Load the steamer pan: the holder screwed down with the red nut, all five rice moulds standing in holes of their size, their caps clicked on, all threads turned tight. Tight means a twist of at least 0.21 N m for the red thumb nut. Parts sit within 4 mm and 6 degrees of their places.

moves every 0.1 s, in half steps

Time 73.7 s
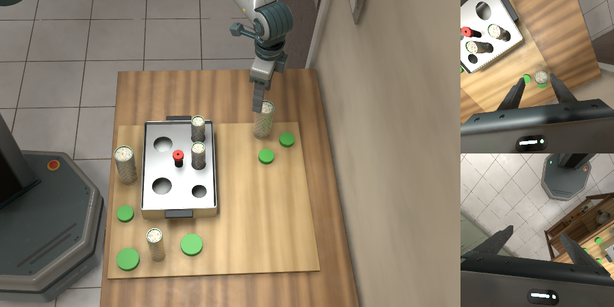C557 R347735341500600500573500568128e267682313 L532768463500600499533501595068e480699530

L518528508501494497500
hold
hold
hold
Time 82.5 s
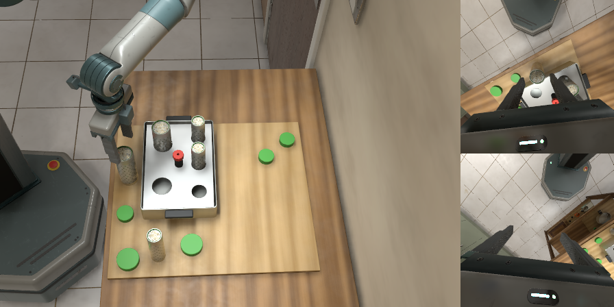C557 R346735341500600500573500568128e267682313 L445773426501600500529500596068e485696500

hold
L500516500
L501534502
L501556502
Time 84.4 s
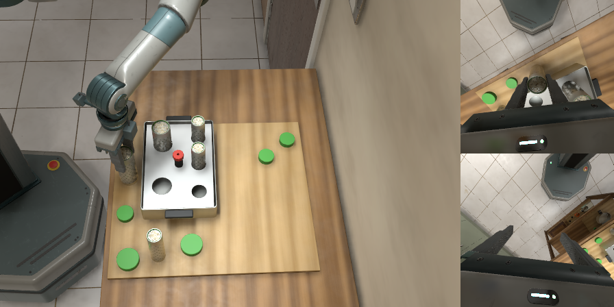C557 R346735341500600500573500568128e267682313 L446788426501600500529500596047e485704499

hold
L499474503e499480498
L499446503
L498408501
L498386501
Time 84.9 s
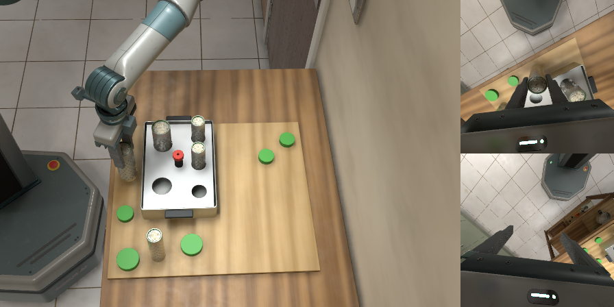C557 R346735341500600500573500568128e267681313 L446780426501600500529500596047e485700500

L507386496
L522404490
L549438477e496470498
L577464461e498482492
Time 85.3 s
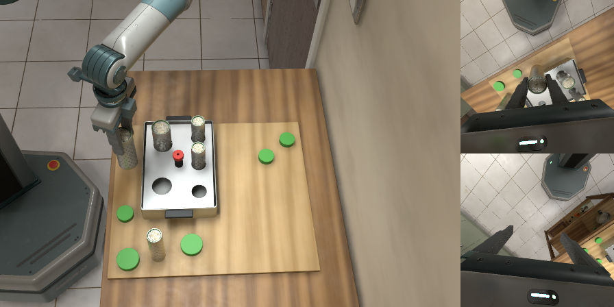C557 R346735341500600500573500568128e267681313 L449764424501600500529500596047e485692501

L597486451e500498484
L600498449e501506478
L580514459e502512476
L556526473e501512478
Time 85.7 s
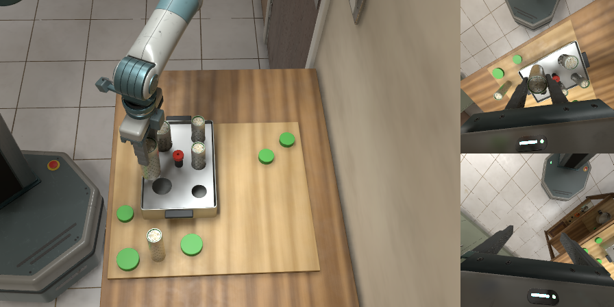C557 R346735341500600500573500568128e267682313 L465763416500600500529500596047e485692498

L529522486e501510486
hold
hold
hold
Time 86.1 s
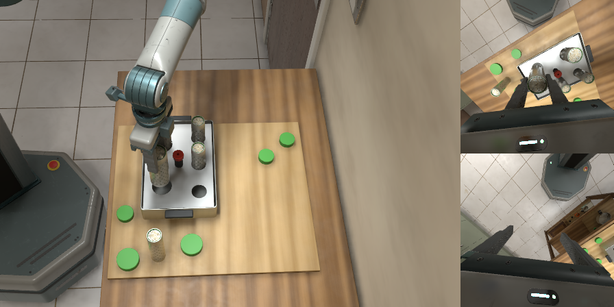C557 R346735341500600500573500568128e267682313 L469766414501600500529500596047e485693497

hold
L499514503
L501530502
L501542502
L501544502
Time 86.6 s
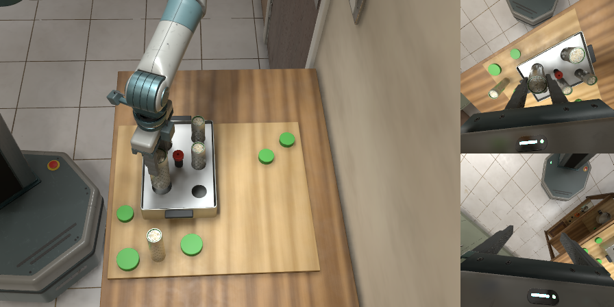C557 R346735341500600500573500568128e267682313 L469770414501600500529500596047e485695497

L501542502
L499542503
L498546501
L498552501
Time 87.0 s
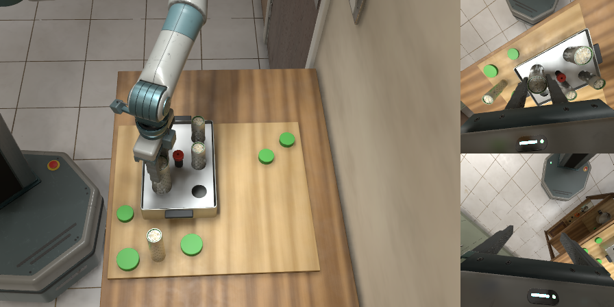C557 R346735341500600500573500568128e267682313 L469778414501600500529500596047e485699497

L498550501
L499542503
L499526503
hold
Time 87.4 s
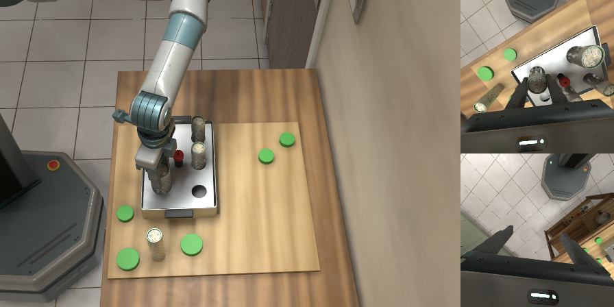C557 R346735341500600500573500568128e267682313 L469786414501600500529500596047e485703496

hold
hold
L498500501500500500515
hold
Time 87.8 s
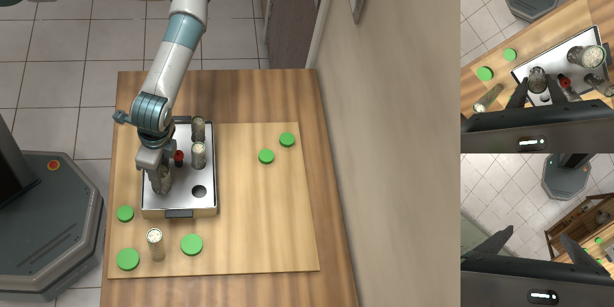C557 R346735341500600500573500568128e267682313 L469787414501600500529500596051e485703496

hold
hold
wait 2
L498474501
L498450501
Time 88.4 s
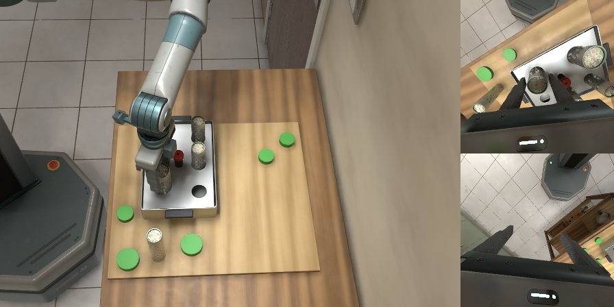C557 R346735341500600500573500568128e267682313 L469786414501600500529500596062e485703496

L499426494e499462494
L498420485e498458485
L498430457e496460454
L498448428
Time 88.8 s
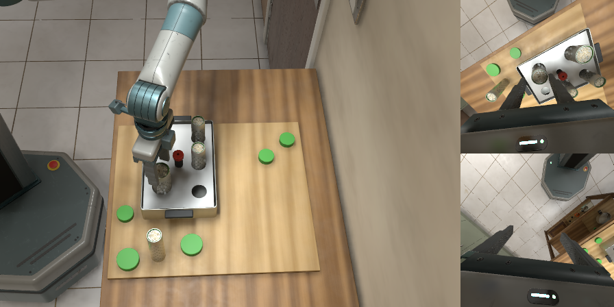C557 R346735341500600500573500568128e267682313 L469775412501600500529500596062e485697494

L498466400
L497476379500502500496
L497480370
L497484370
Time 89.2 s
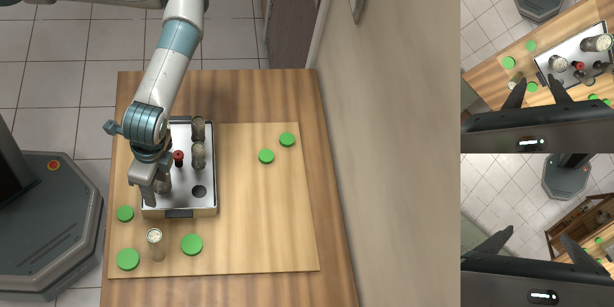C557 R346735341500600500573500568128e267682313 L469769392500600500529499596058e483694475

L497490382
L497500403
L498518432
L500532461
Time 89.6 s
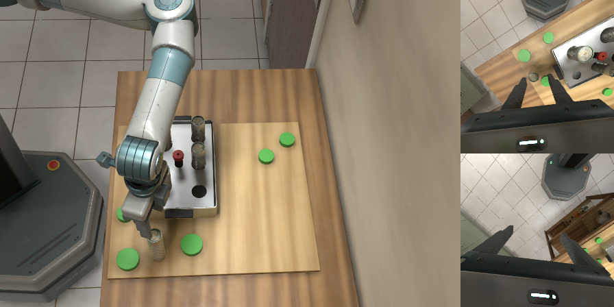C557 R346735341500600500573500568128e267681313 L468769374500600501530499596058e478695458

L500528484
hold
L501502502
hold
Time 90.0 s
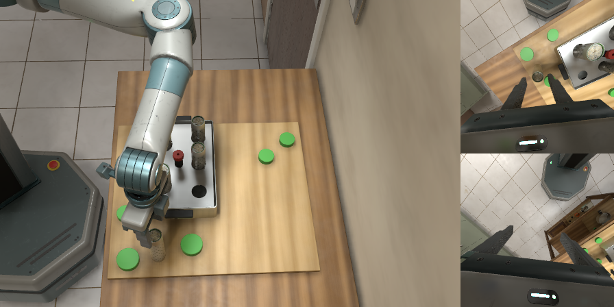C557 R346735341500600500573500568128e267682313 L468773371501600500530500596058e477697456

hold
hold
hold
L502498503
hold
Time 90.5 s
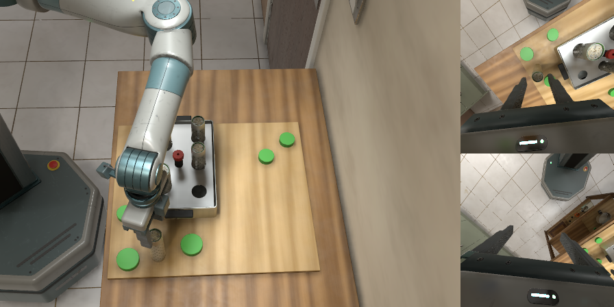C557 R346735341500600500573500568128e267682313 L468773371501600500530500596058e477697456

hold
hold
L500516504
L502534503
L502556503
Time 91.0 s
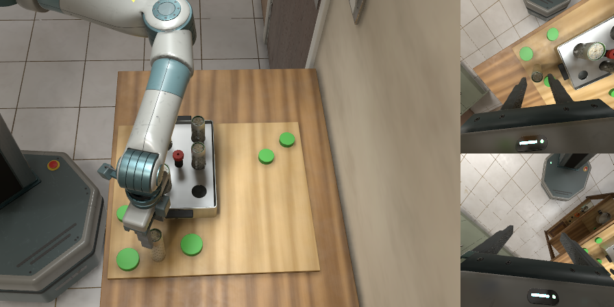C557 R346735341500600500573500568128e267682313 L469775372501600500530500596058e477699456

L501566502
L499562503
L499550503
L499528503
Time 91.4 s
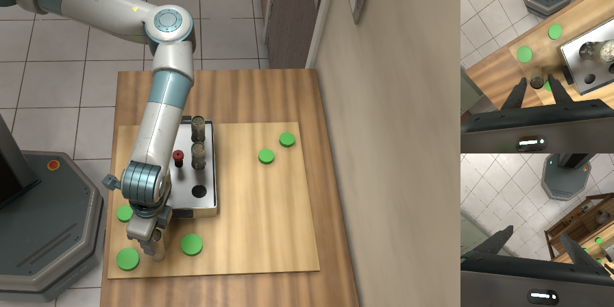C557 R346735341500600500573500568128e267682313 L469786371501600500530500596058e477704456

hold
hold
L499500503500498500460
L499498503500500500460
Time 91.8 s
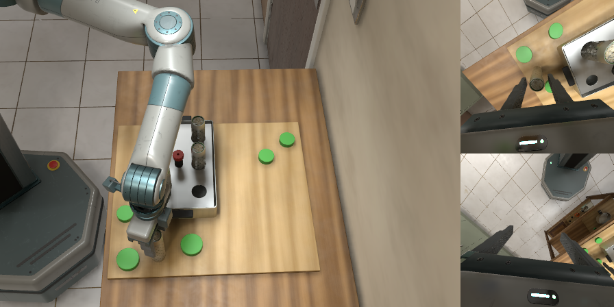C557 R346735341500600500573500568128e267682313 L469787372501600500529500596053e477705456

L499498503500500500460
L499498503500500500490
L499498503500500500490
L499498503500500500490
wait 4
L501476506e501484502
